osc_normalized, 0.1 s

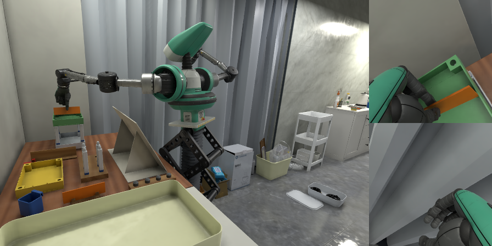R 290 -464 462, 1 0 -100, 91 -40 1, 20, tips 15 29 124, 21 65 126, 4 64 125, -12 65 121, -27 67 109. L 662 388 225, -20 14 -97, -90 37 23, 0, tips 15 -37 124, 17 -51 125, 6 -45 63, -10 -43 56, -22 -42 51. Base. Camera -577 1099 479, 47 -85 -25, -87 -50 4

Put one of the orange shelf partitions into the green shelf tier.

[0.000, 0.000, 0.000, 0.000, 0.000, 0.000, 0.57, 0.000, 0.000, 0.000, 0.000, 0.000, 0.000, 0.000, 0.000, 0.000, 0.000, 0.000, 0.000, 0.000, 0.000, 0.000, 0.007, 0.000, -0.006, -0.005, 0.003, 0.001, 0.99, 0.000, 0.000, 0.000, 0.000, 0.000, 0.000, 0.000, 0.000, 0.000, 0.000, 0.000, 0.000, 0.000, 0.000, 0.000, 0.000, 0.000, 0.000]
